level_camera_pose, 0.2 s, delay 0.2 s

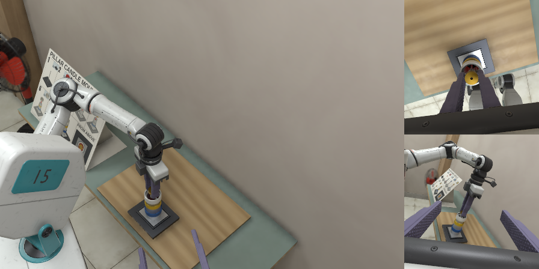R -24 962 503, -25 10 96, 93 -24 27, 128. L -90 1119 776, 0 100 0, 55 0 -83, 27. Camera 1291, 5 74 68, 100 -6 0
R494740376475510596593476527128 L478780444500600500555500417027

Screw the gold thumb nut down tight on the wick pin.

R494741376 L478780444500600500470500405000
